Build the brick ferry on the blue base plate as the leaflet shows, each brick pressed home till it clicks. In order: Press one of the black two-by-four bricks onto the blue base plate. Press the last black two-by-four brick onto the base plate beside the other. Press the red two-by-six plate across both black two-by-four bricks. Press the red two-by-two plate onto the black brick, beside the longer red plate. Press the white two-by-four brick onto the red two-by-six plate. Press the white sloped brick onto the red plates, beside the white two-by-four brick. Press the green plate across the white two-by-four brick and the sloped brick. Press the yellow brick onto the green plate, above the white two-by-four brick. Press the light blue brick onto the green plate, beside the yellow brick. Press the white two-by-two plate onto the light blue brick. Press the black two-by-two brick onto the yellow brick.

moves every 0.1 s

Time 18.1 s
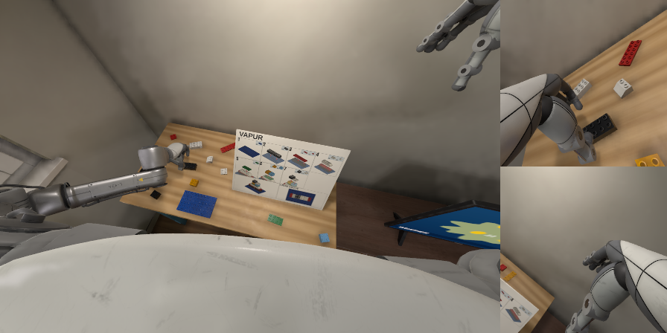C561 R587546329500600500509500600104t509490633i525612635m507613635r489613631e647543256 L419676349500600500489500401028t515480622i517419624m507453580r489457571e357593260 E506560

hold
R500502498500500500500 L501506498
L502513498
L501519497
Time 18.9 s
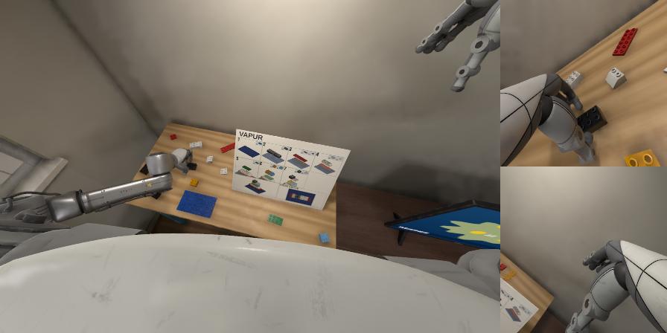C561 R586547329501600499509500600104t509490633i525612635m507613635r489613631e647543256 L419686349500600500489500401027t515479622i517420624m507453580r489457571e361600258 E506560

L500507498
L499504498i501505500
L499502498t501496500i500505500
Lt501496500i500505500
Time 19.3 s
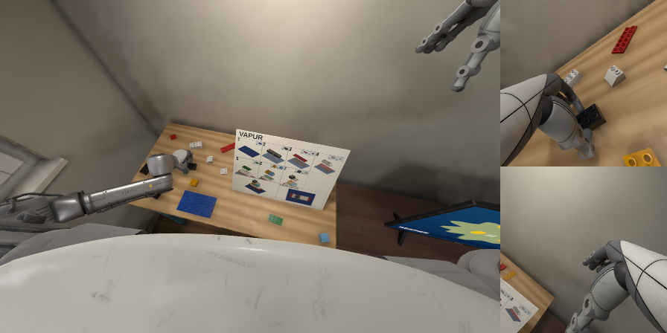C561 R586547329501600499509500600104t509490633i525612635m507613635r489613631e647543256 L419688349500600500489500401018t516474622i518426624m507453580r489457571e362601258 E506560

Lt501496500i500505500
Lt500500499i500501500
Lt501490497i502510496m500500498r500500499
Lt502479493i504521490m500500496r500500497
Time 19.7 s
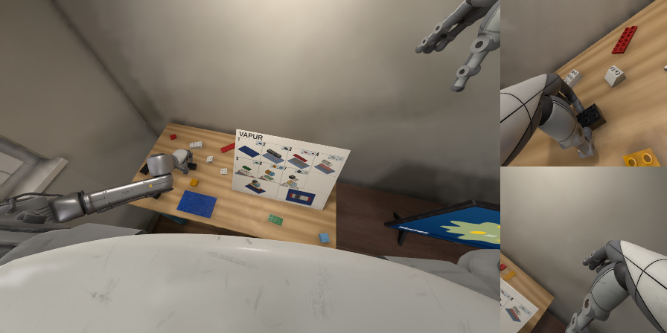C561 R586547329501600499509500600104t509490633i525612635m507613635r489613631e647543256 L419688349500600500489500401015t516472621i518428623m507453579r489457571e362601258 E506560

Lt503471489i506527485
L500502497t503472490i505526486m500500497r500500497
Lt503471489i506527486m500500497r500500497
L499502497t503471489m500500497r500500497
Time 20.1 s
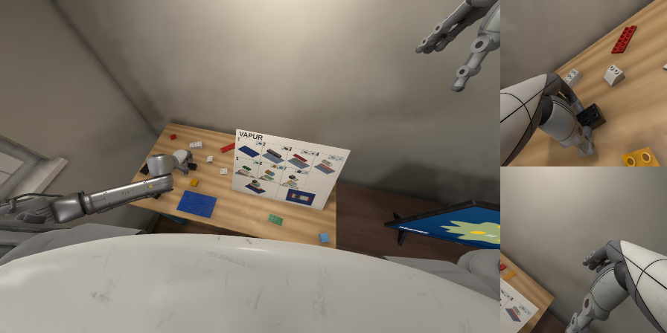C561 R586547329501600499509500600104t509490633i525612635m507613635r489613631e647543256 L419688349500600500489500401014t516471622i518429623m507453575r489457567e362602258 E506560

L499501498t503471489m500500497r500500497
Lt503471489m500500497r500499497
Lt503471489m500500497r500499497
L500500498t503471489m500500497r500499497
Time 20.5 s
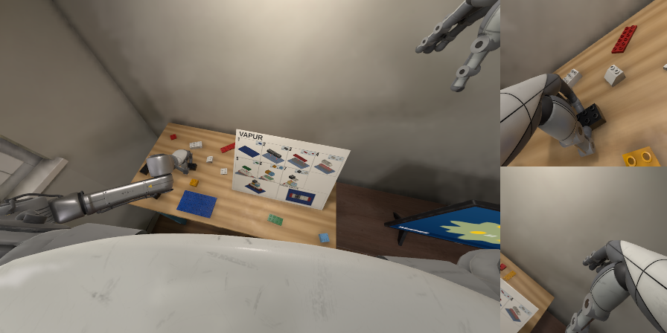C561 R586547329501600499509500600104t509490633i525612635m507613635r489613631e647543256 L419688349500600500489500401014t516471622i518429623m507453571r489456563e362601258 E506560

L500499498t503471489m500500497
L500494498t503471489m500499497r500499498
L500487498t503471489
L502482493t503471489r500498499
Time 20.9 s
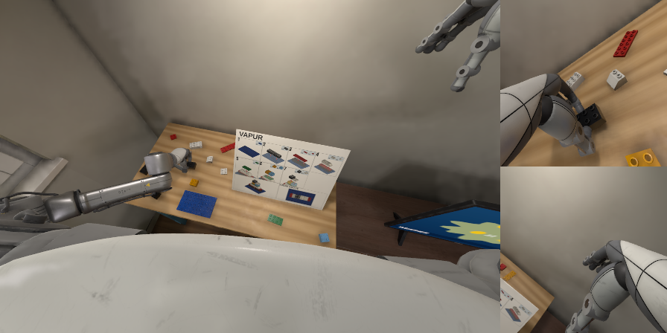C561 R586547329501600499509500600104t509490633i525612635m507613635r489613631e647543256 L419683348500600500489500401014t516471622i518429623m507452568r489455561e360599258 E506560

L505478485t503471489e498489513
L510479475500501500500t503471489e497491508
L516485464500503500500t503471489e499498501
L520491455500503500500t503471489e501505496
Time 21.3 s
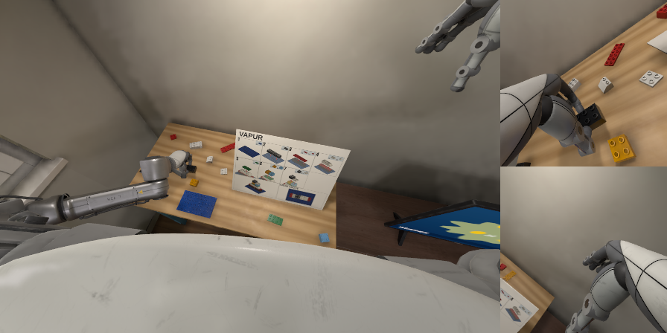C561 R586547329501600499509500600104t509490633i525612635m507613635r489613631e647543256 L425675337500600501487501401014t516471622i518429623m507452568r489453560e356595254 E506560

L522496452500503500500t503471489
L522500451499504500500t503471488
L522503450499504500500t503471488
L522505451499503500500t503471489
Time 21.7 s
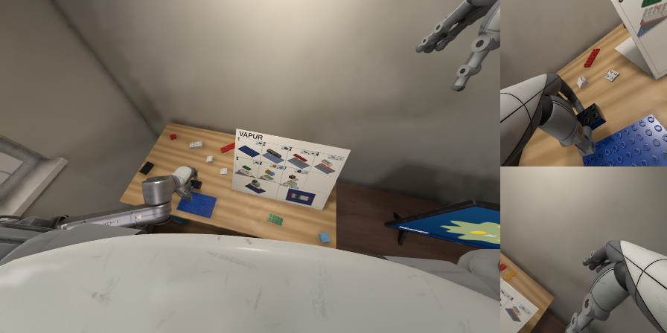C561 R586547329501600499509500600104t509490633i525612635m507613635r489613631e647543257 L435674316500600500482500402014t516470622i518429623m507452568r489453560e356598244 E506560

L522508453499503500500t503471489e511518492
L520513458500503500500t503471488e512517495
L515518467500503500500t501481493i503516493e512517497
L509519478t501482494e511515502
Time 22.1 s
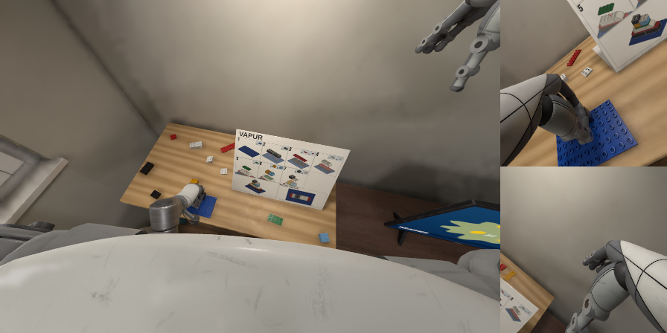C561 R586547329501600499509500600104t509490633i525612635m507613635r489613631e647543257 L443679300499600500478500402000t519455618i520444618m507452568r489453560e360605234 E506560

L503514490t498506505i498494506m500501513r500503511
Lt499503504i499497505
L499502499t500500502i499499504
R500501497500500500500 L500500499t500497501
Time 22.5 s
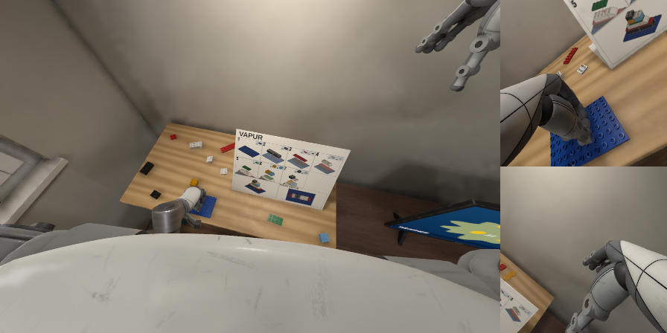C561 R586547329501600499509500600104t509490633i525612635m507613635r489613631e647543257 L443681299500600500478500402000t518458622i519441624m507453580r489456571e361606232 E506560

R500501497 L500498498t501495498i501504498m499500500
L499494498t502487494i503513492m500500498r500500498
L498488499t501492496i502508495
L498481500t498508500i499492499m500500499r500500499
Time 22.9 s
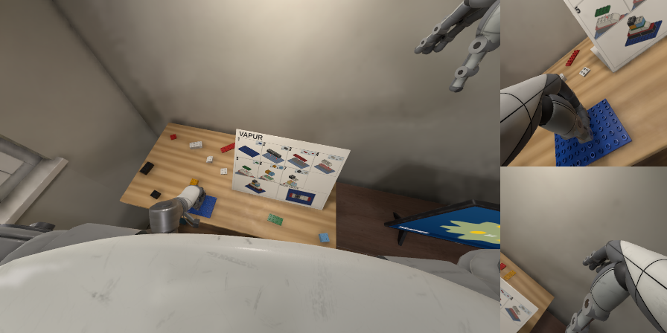C561 R586547329501600499509501600104t509490633i525612635m507613635r489613631e647543257 L443677299500600500478500402000t519455621i520443623m507453579r489456569e360605233 E506560

L494479504t496523501i497478501m500500501r500500501
L487481510t496525501i497475501m500500502r500500502
L483487514i497482501
L480493516e491482526
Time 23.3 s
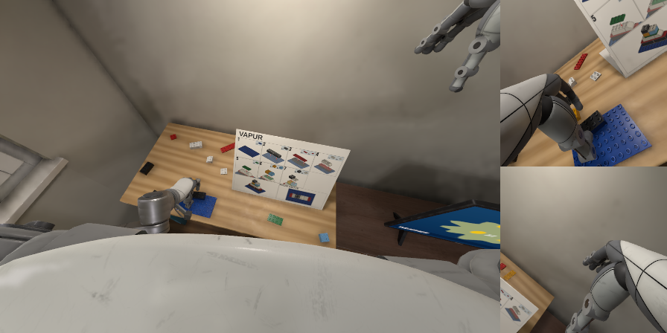C561 R586547329501600499509501600104t509490633i525612635m507613635r489613631e647543257 L438669305500600500478500403027t515479622i517419624m507453580r489456571e355598236 E506560

L483498513e494486524
L489500508i500501500
L494501503i500501500
L497501500
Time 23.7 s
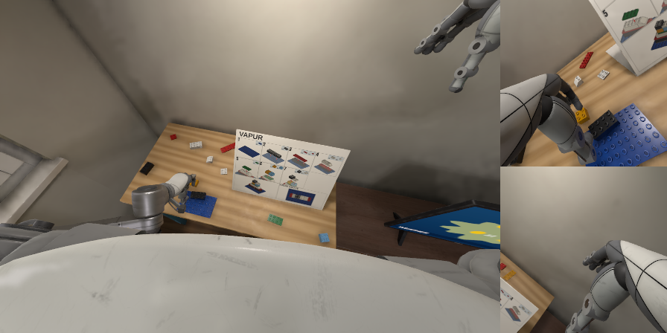C561 R586547329501600499509501600104t509490633i525612635m507613635r489613631e647543257 L433669308500600500478500403028t515480622i517419623m507453580r489456571e353593238 E506560

hold
hold
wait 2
L502507499500497500500
L504513500500495499500
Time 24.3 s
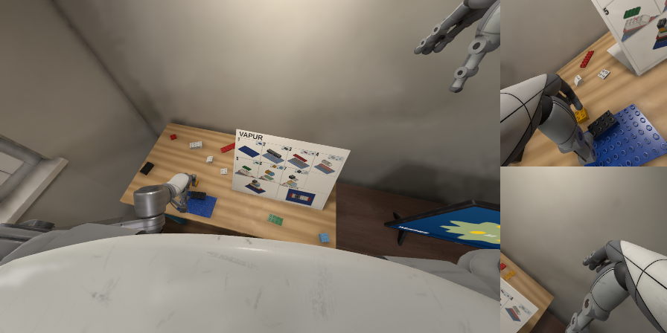C561 R586547329501600499509501600104t509490633i525612635m507613635r489613631e647543257 L434670309500600500481500402028t515480622i517419623m507453580r489456571e353594238 E506560

L505518500501493500500
L505521500501493500500
L504524500500494500500
L503524499500496500500
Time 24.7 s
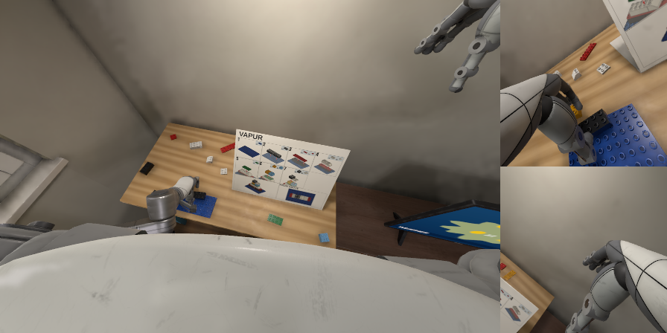C561 R586547329501600499509501600104t509490633i525612635m507613635r489613631e647543257 L436679309500600500490500401028t515480622i517419623m507453580r489456571e359604236 E506560

L502521498e512515513
L500517499t500499500i500502500e509510515
L499511499t501496500i501505500e507508515
L499507498e505506514
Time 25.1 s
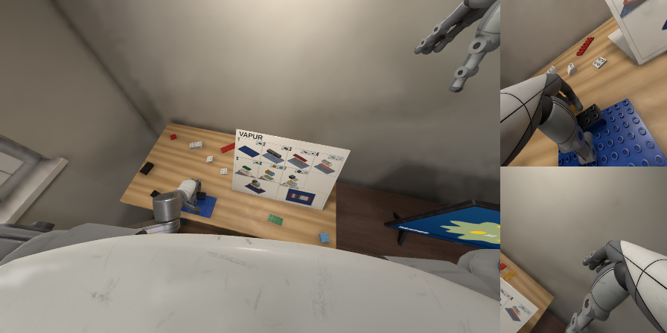C561 R586547329501600499509501600104t509490633i525612635m507613635r489613631e647543257 L437685309500600500490500400025t515478622i517422623m507453580r489456571e362607235 E506560

L499504498t501496500i501505500
Lt500496500i500505500
Lt500496500i500505500
Lt500496500i500505500
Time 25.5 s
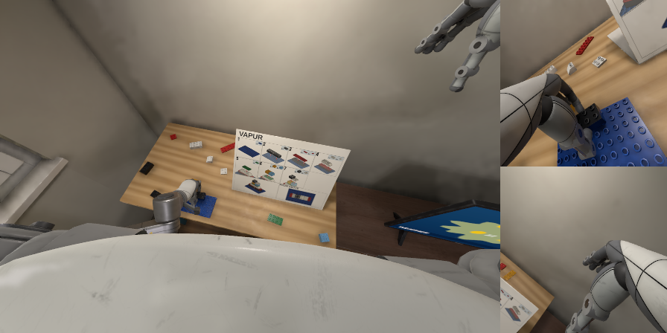C561 R586547329501600499509501600104t509490633i525612635m507613635r489613631e647543257 L436685309500600500490500400017t516474622i518428624m507453580r489456571e362607235 E506560

Lt501496500i501505500
Lt500495499i501505498m500500499
Lt501484496i503516493m500500497r500500497
L500499499t503474490i505525486m500500496
L500496498t503471489i505526485r500500497
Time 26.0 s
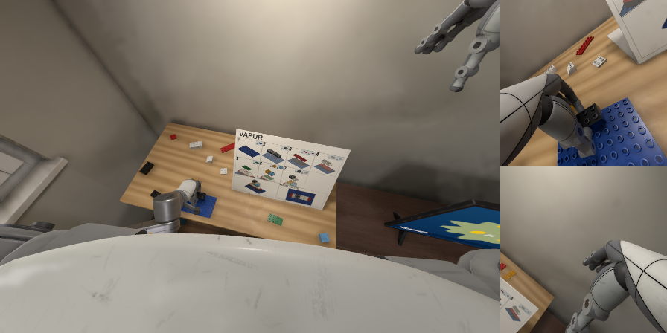C561 R586547329501600499509501600104t509490633i525612635m507613635r489613631e647543257 L437685309500600500490500400014t516472622i518430623m507453578r489456569e362607235 E506560

L501493496t503470489i506527485m500500497r500500497
L503492493500502500500t503470489m500500497r500500497
L507494487500505500500t503471489m500500497r500500497
L511497481500507500500t503471489m500500497r500500497
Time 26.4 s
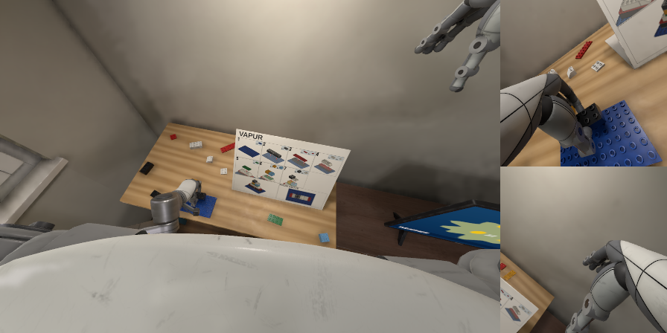C561 R586547329501600499509501600104t509490633i525612635m507613635r489613631e647543257 L438682308500600500488500401014t516471622i518430623m507453574r489456566e361606234 E506560

L512501480500508500500t503471488m500500497r500499497
L511504482500507500500t503471488m500500497r500499497
L507506488500504500500t503471488m500500497r500499497
L503508493499502499500t503471489m500500497r500499498
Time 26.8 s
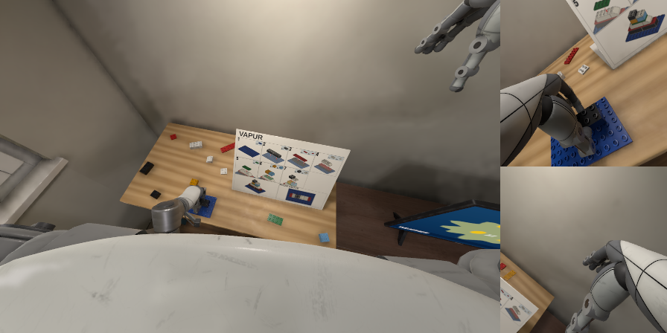C561 R586547329501600499509501600104t509490633i525612635m507613635r489613631e647543257 L443682300500600500478500402014t516471622i518430623m507453570r489455562e361607232 E506560

L500506496t503471489m500499498
L499503498t503471488m500499498r500498499
Lt503471488e503502519
Lt503471488
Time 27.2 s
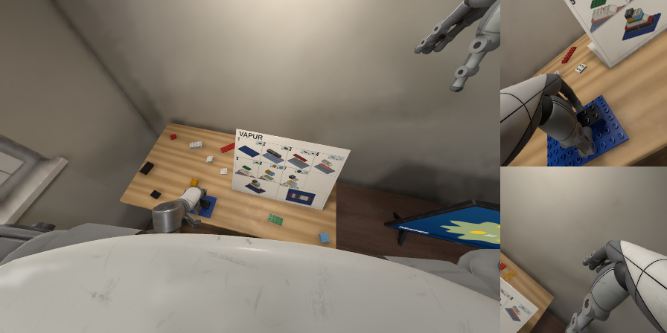C561 R586547329501600499509501600104t509490633i525612635m507613635r489613631e647543257 L443683300501600499477500403014t516471622i518430623m507452568r489453560e361607232 E506560

Lt503471488
Lt503471488
L499503498500500501500t503471488
L499505498500499501500t503471488
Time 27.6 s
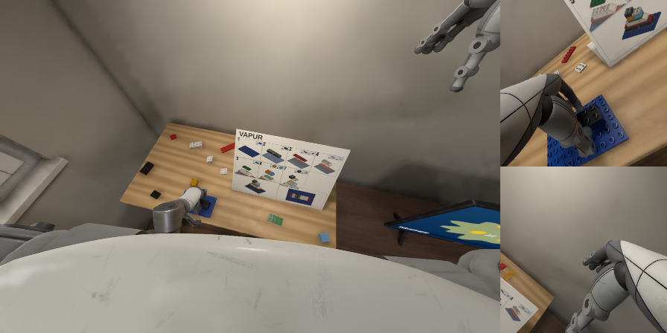C561 R586547329501600499509501600104t509490633i525612635m507613635r489613631e647543257 L443684300500600499477499403014t516471622i518430623m507452568r489453560e361607233 E506560

L499506499t503471488
L499505499t503471488
L500505499t503471488
L500506498t503471488
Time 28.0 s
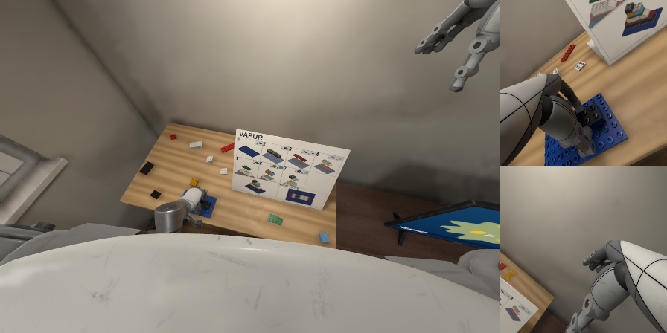C561 R586547329501600499509501600104t509490633i525612635m507613635r489613631e647543257 L443686300500600499478499402014t516471622i518430623m507452568r489453560e362608232 E506560

Lt503471488
Lt503471488
Lt503471488
Lt503471488
L499503498t503471488
L499506498t503471489
L499509498t503471489
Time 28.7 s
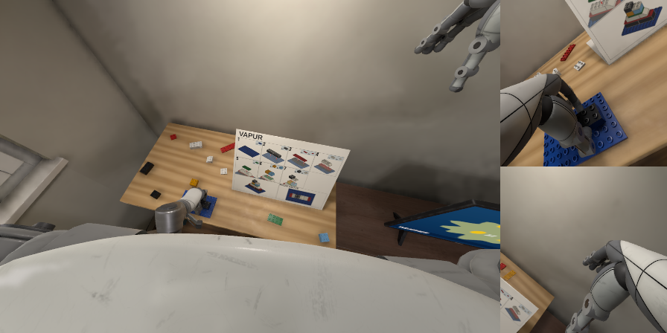C561 R586547329501600499509501600104t509490633i525612635m507613635r489613631e647543257 L443686300500600500478500402014t516471622i518430623m507452568r489453560e362608232 E506560

L499512498t503471489
L499515498t503471489
L499515498t503471489
L498513498t503470490
